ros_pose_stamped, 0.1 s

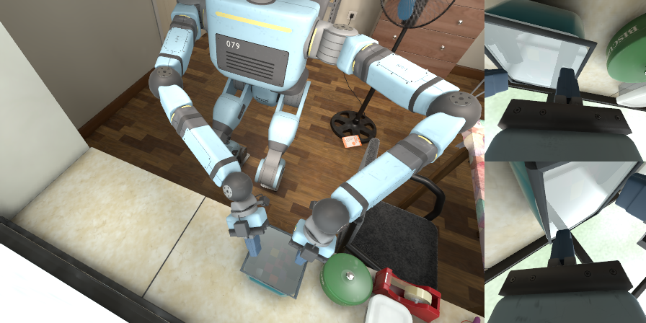R 733 286 109, 51 55 -66, -26 83 48, 0. L 699 402 106, 28 -9 -96, 3 100 -8, 0. Camera 950 328 771, -56 -23 -80, -42 91 3
right_pose: {position: {x: 0.7332, y: 0.2859, z: 0.1092}, orientation: {x: -0.053, y: 0.910, z: 0.282, w: 0.299}}
right_gripper: {position: 0.0000}
left_pose: {position: {x: 0.6989, y: 0.4018, z: 0.1061}, orientation: {x: 0.010, y: 0.989, z: -0.044, w: 0.140}}
left_gripper: {position: 0.0000}

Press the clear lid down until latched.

right_pose: {position: {x: 0.7340, y: 0.2862, z: 0.1021}, orientation: {x: -0.053, y: 0.910, z: 0.283, w: 0.299}}
left_pose: {position: {x: 0.6975, y: 0.4018, z: 0.0978}, orientation: {x: 0.010, y: 0.989, z: -0.044, w: 0.139}}
